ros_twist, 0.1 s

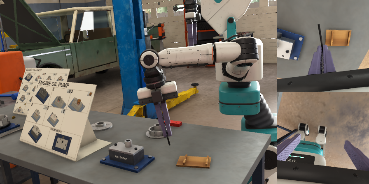R 279 -121 341, 0 0 -100, 0 -100 0, 128. L 267 619 114, -15 -1 -99, -97 -20 15, 4. Base. Camera 21 1529 493, 34 -91 -24, -94 -32 -10

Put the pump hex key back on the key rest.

right_twist: {linear: {x: 0.000, y: 0.000, z: 0.000}, angular: {x: 0.00, y: 0.00, z: 0.00}}
right_gripper: {position: 0.128}
left_twist: {linear: {x: -0.146, y: -0.024, z: -0.029}, angular: {x: -0.13, y: 0.27, z: 1.62}}
left_gripper: {position: 0.000}
cmd_vel: {linear: {x: 0.000, y: 0.000}, angular: {z: 0.00}}
